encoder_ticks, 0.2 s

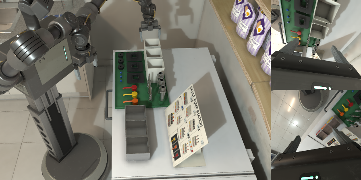R joints 136 -4 -87 112 -68 41 -145, 313 48 542, 0 0 -100, 0 100 0, 110. L joints 40 110 -51 104 -68 16 44, 293 666 356, 17 -6 -98, 75 66 8, 110. Torso joints 936. Base. Camera 1050 -587 1434, -39 55 -74, 82 58 0
3597,2005,1057,3321,1274,2520,401,110,2506,3298,1473,3227,1274,2230,2550,110,936,0,0,2048

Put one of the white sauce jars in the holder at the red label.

3597,2005,1056,3320,1273,2521,399,110,2620,3249,1354,3196,1254,2194,2341,110,936,0,0,2048
